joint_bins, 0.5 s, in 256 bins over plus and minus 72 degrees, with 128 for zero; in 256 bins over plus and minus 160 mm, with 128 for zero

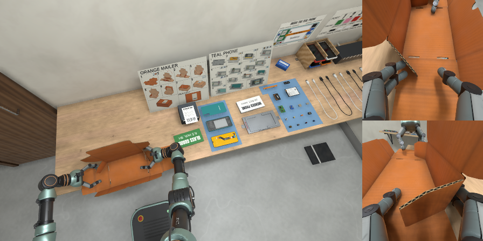R joints 20 7 39 80 -80 -38, 491 -86 22, 10 93 -34, 99 -5 16, 86, tips 0 -52 146, 12 49 147, -12 51 147. L joints 4 13 84 55 -84 -3, 454 170 45, 9 -66 -75, -100 -6 -7, 61, tips 0 39 146, 12 -41 147, -12 -38 147. Torso joints 863. Base. Camera 221 -301 1094, 39 -7 -92, -24 -97 -3

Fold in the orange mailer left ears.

128 128 128 128 128 128 171 128 128 128 128 130 128 128 128 128 125 111 134 111 127 132 118 128 128 128 128 129 128 128 128 128 128 128 128 128
